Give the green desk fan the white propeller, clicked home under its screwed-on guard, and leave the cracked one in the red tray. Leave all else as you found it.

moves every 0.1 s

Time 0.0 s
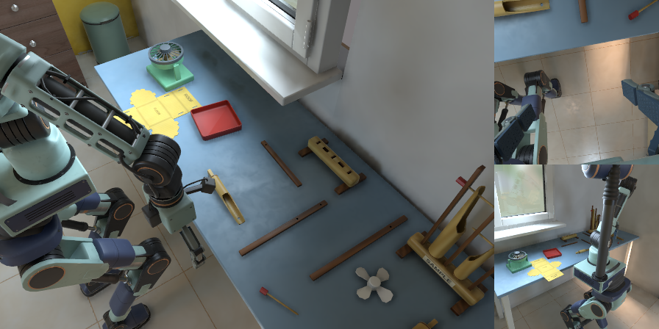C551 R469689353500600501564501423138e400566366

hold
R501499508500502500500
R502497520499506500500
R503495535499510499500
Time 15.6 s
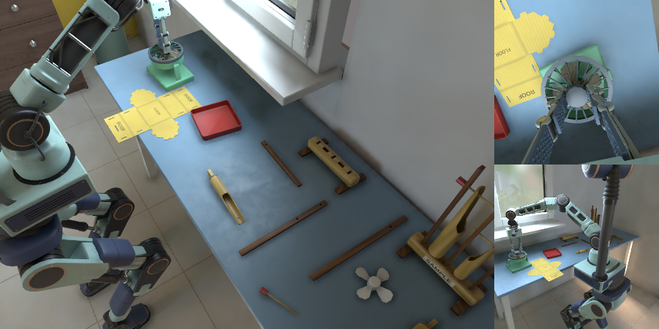C551 R428691545499600500442500582035e433602459

R503501500500452499500
R503500501500470499500
R503498501
hold
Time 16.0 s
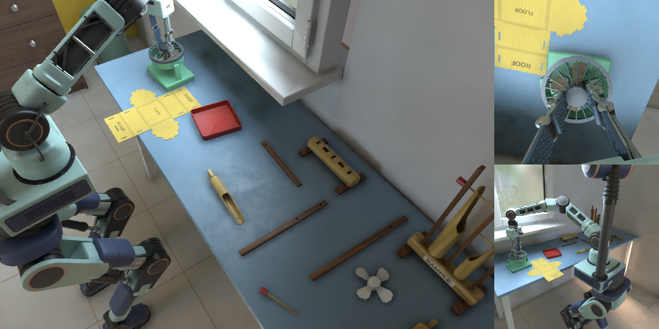C551 R429691545499600500412499547035e435604458

R501498501500500499500
hold
hold
R500498501500489499500
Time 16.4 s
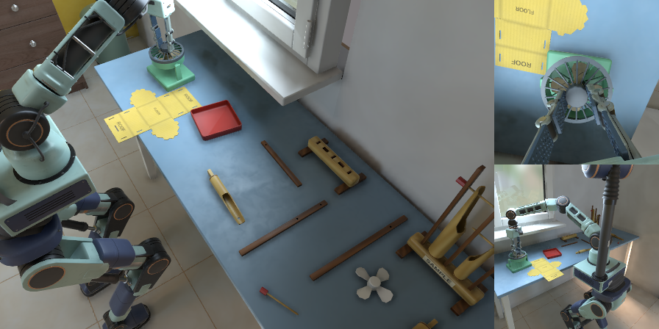C551 R429691545499600500411499546035e435604458

R500498501500476499500
R500498500500473499500e505506499
R499498500500476499500
R499498500500485499500
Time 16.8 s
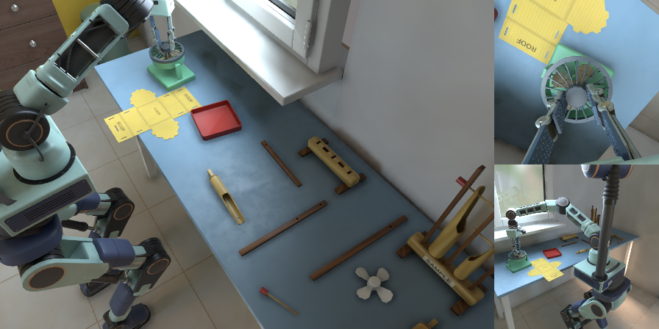C551 R429691545499600500401499512035e436607458

hold
hold
R499500500
R499501500500500500517
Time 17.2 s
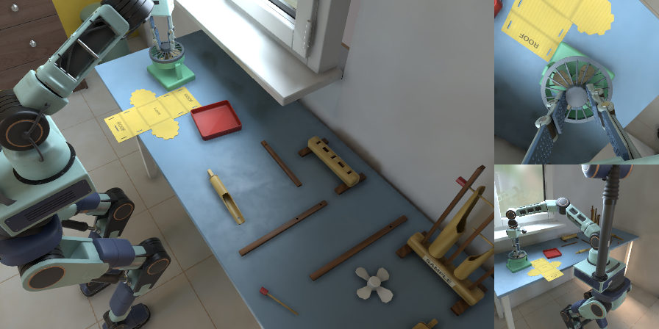C551 R429691545499600500400499507035e437607458

hold
R499501499500500499500
hold
hold
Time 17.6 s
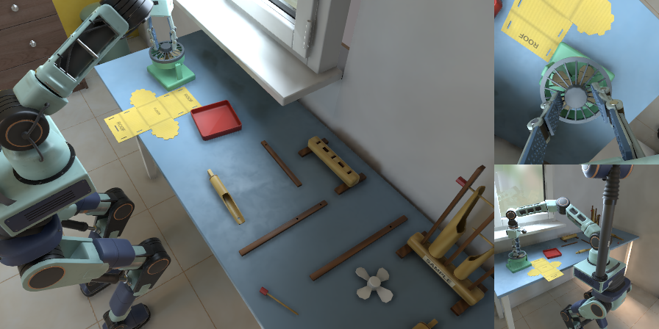C551 R429691545500600500400500507052e436607458

hold
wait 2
R500500500500517500500
R500500501500534500500
R500499501501544500500
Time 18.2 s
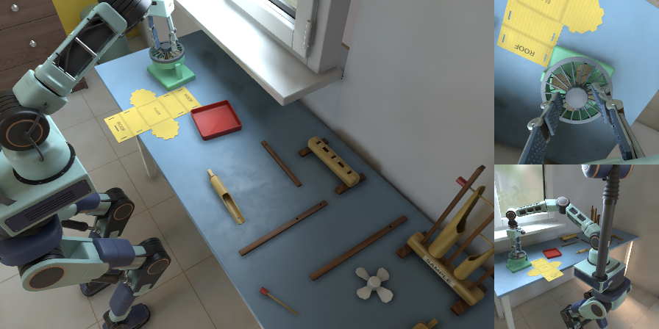C551 R429691545500600500405500532053e435605459

R500500500501550500500
R500500500501553501500e493493501
R500500501500552501500
R501499500500552500500
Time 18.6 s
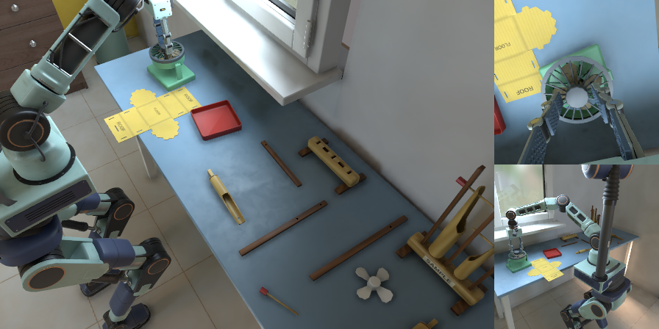C551 R429691545500600500455500589052e432602459

R500499500500552500500
R500500500501552500500
R500500501501553500500e492493502
R500499500500552501500
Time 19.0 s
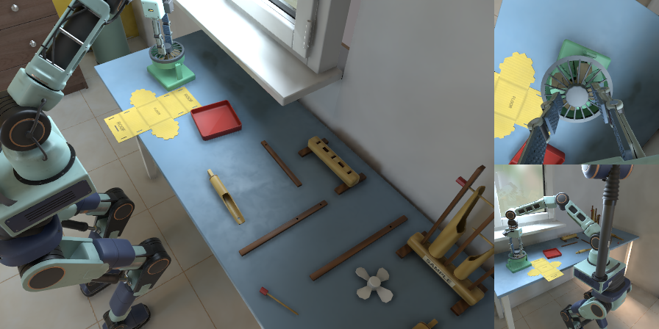C551 R429691545500600500532500595052e427598460

R500499500500553501500
R500500501500552500500
R500500501500552500500
R500500500501553500500
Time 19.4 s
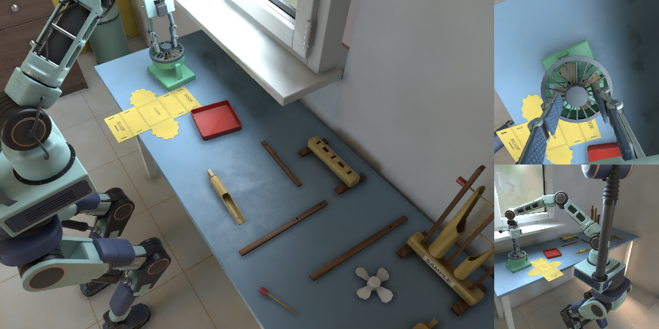C551 R430691546500600500590500543053e422595462

R500500500501553500500
R500499500500553500500
R500500500500552501500e491497504
R500500500500552501500
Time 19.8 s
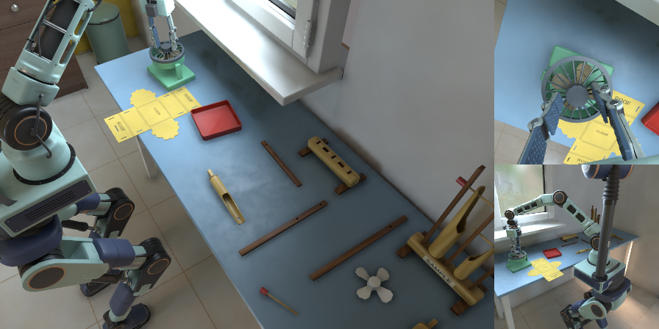C551 R429691546500600500594500465053e417592463

R500500500500552500500
R499500501501552500500
R500500500501552500500
R501500500500552500500
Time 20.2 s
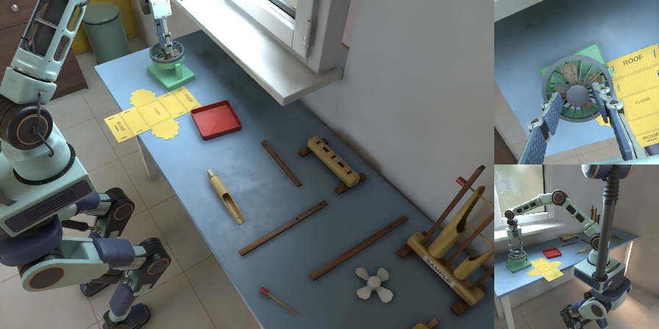C551 R430691546500600500540500408052e412590464

R500499500500552500500
R499500500500553500500e491498503
R500500500500553500500
R500501500501552501500
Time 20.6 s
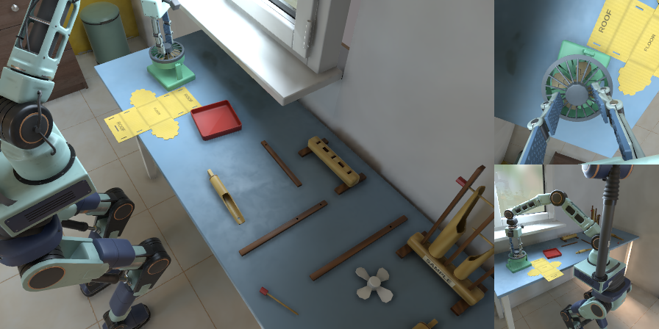C551 R430691546500600499462500407052e407590466

R500500500501551500500
R500499500500544500500
R499500501500535500500
R500501500500522500500
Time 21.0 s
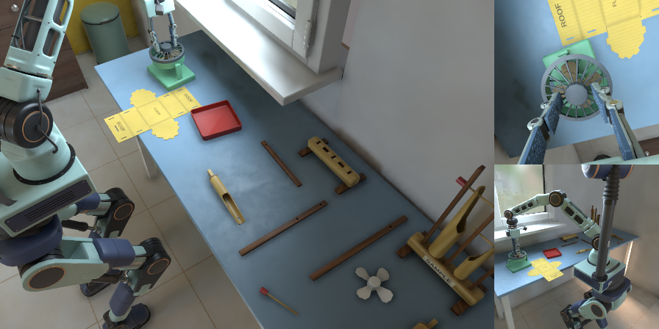C551 R430691546500600500413500451052e402589468

R500500500500511500500
hold
hold
hold
R500500500500500500475
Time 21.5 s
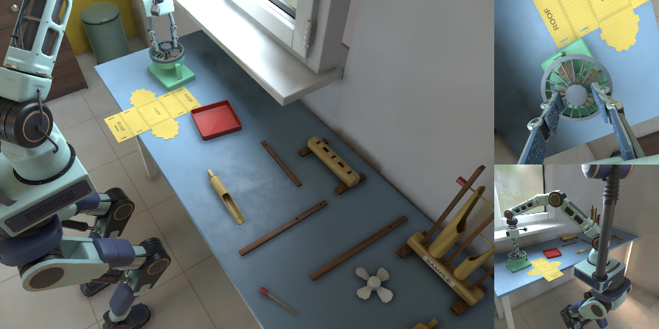C551 R430691546500600500408500460053e402589468

hold
hold
hold
hold
hold
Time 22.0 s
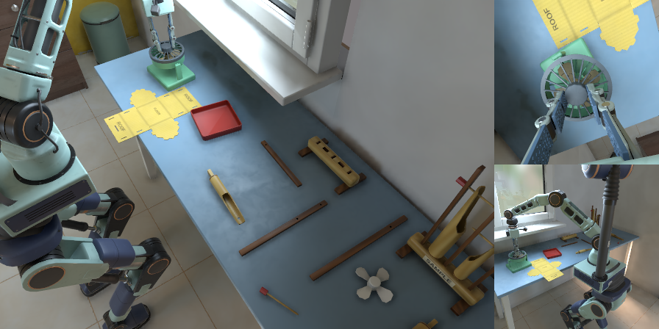C551 R430691546500600500408500460036e402589468

hold
R500500500
hold
hold
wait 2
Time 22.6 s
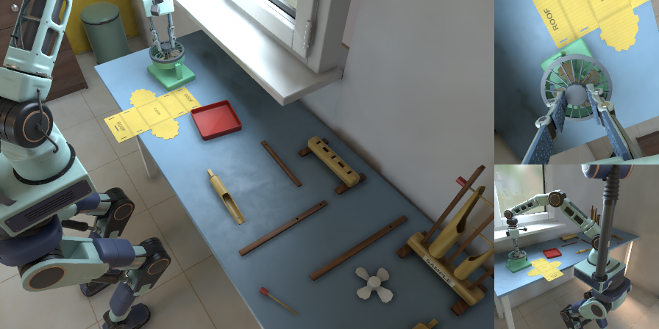C551 R430691546500600500408500460035e402589468

R500500500500486500500
R500500500500471500500
R500500500500461500500
R501500500500455500500
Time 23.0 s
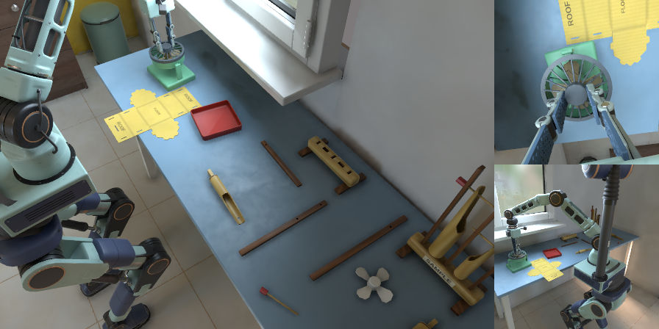C551 R429691546500600500430500429035e404589467

R501500500500452500500
R501500500500451499500
R501500500500451499500e513502495
R501499501500452500500
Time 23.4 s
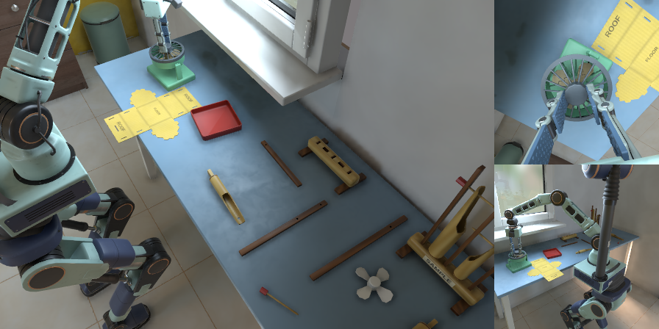C551 R429691546500600500495500400035e409590465

R501500501500451500500
R501499501500451499500
R501499501500451499500
R501499501500452500500
